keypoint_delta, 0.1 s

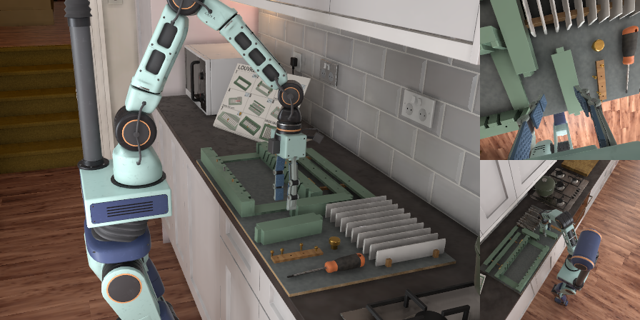R 126 605 1271, -2 100 -9, 36 -8 -93, 66. Base. Camera 712, 0 36 93, 100 -1 0

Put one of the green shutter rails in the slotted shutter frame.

R508511465499495518502507519 B500500500
